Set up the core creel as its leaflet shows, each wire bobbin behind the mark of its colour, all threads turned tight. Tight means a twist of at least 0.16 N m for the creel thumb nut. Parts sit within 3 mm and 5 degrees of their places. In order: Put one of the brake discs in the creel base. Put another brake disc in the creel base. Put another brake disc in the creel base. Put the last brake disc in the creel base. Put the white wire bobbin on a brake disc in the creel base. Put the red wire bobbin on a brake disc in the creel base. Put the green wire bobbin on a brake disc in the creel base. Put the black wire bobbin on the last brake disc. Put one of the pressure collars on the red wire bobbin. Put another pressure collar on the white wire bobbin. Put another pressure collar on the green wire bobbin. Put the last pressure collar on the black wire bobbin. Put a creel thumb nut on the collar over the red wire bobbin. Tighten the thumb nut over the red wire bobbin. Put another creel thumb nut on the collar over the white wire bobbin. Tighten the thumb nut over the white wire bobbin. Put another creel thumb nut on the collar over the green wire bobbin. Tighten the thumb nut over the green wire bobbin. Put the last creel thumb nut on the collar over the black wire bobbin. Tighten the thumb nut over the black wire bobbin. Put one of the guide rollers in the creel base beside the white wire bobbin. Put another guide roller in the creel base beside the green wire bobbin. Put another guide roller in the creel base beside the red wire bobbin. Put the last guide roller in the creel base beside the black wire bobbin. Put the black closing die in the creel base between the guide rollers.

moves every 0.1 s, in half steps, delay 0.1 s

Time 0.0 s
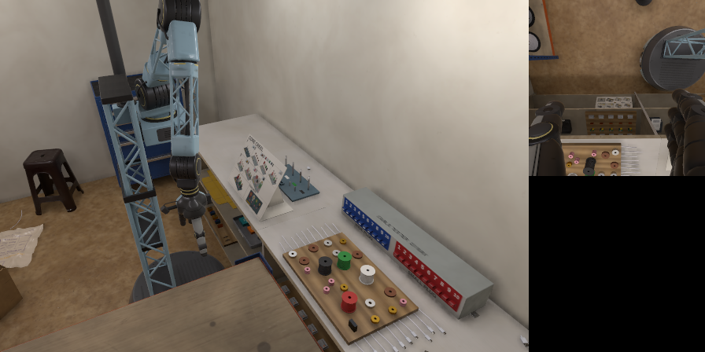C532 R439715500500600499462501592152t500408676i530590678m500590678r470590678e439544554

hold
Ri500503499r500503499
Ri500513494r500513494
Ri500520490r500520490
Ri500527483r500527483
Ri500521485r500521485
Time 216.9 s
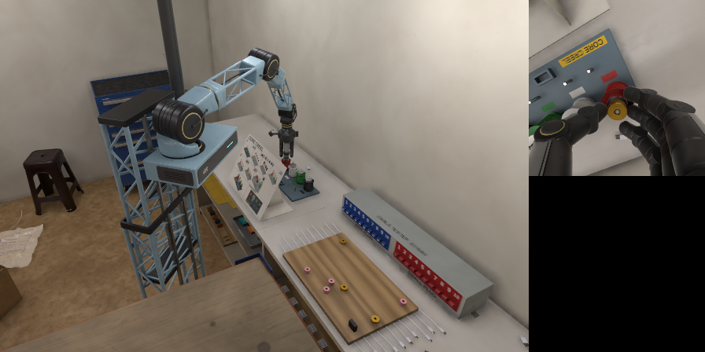C532 R531761723500600500506500600029t500473676i530517678m500525679r470514678e500610648

Ri500496500r500495500
Ri500496500r500495500
Ri500496500
Ri500496500
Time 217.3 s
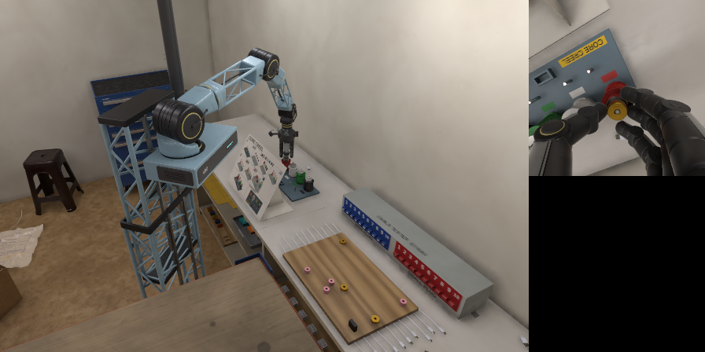C532 R531761723500600500506500600029t500473676i530512678m500525678r470508678e500610648

Ri500495500
Rt500503499i500500499m500499500r500499500
Rt500507498i500499499m500497500r500497499
Rt500510497i500498499m500495499r500495498
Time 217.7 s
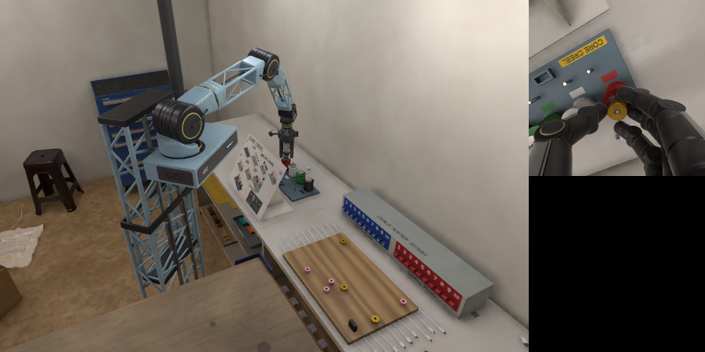C532 R531761723500600500506500600028t500474676i530509677m500525678r470506678e500610648

Rt500510497i500497499
R500498500m500495498
Rm500494498r500498499
Ri500499500
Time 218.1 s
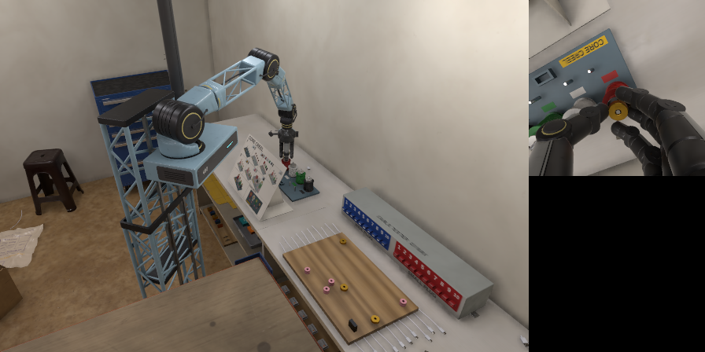C532 R531761723500600500506500600025t500477675i530506676m500525678r470501676e500610648

hold
R499498501500508500500t500513496i500497499m500491498r500497499
R499498501500534500500t500522491i500492497m500486496r500492497
R499498501500562500500t500528487i500489495m500482494r500489495
R499498501499584499500
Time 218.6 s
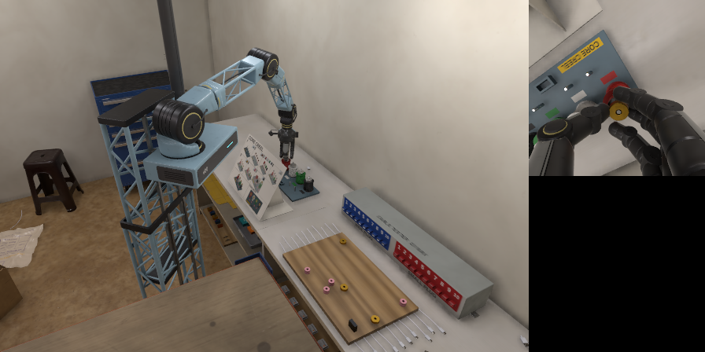C532 R531761722500600500529500596023t500479675i530499674m500526678r470495673e498609649

R500498503499598499500t500527487i500494497m500479493r500494497
R500498506499604499500m500478493
R502498504500606500500
R502496504499592499500m500477493
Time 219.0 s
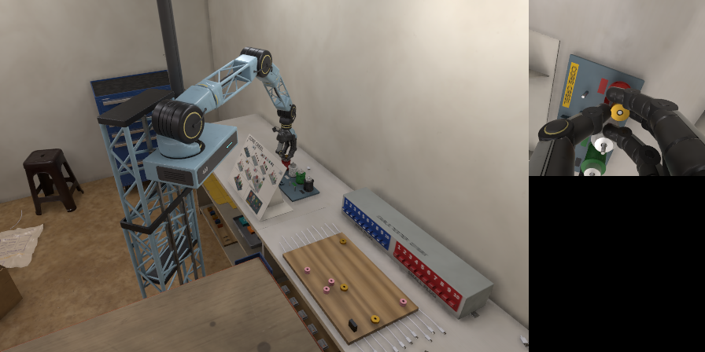C532 R530761722499600500585501553023t500481675i530493671m500526678r470489671e491608653

R504496504499572499500
R504498504499552499500t500525488
R506498502501538499500
R506498502501530499500
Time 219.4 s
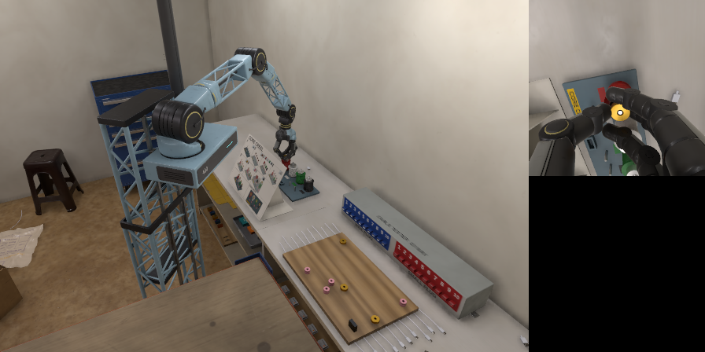C532 R529761722500600500599500514023t500481674i530493671m500527678r470489670e486608656

R507498501500528500500
R507498501500530500500
R507498501500530500500
R507496501500530500500
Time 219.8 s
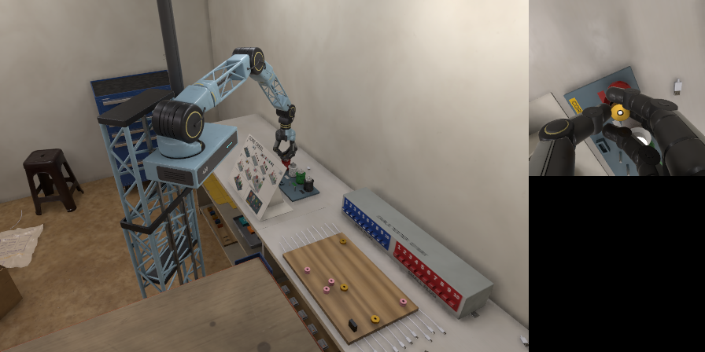C532 R529761723500600500600500494023t500481674i530493671m500527678r470489670e484609657

R507498501500530500500
R507498501500530500500
R508498499500528500500
R508498499500530500500
